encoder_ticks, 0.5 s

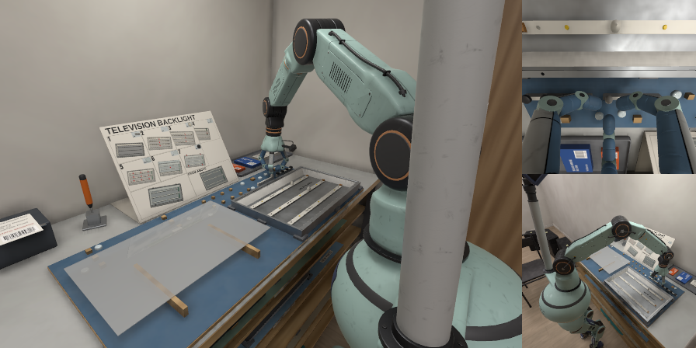R joints 31 50 75 5 49 -94, 507 -321 45, 0 0 -100, 51 86 0, 23, tips 0 -20 133, 17 10 133, -17 10 133. Torso joints 287. Base. Camera -83 498 440, 58 -73 -37, -78 -62 1
2405,2614,2899,2104,2608,980,23,0,-20,133,17,10,133,-17,10,133,287,0,0,2048

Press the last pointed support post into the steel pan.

2403,2638,2891,2105,2592,980,23,0,-20,133,17,10,133,-17,10,133,287,0,0,2048
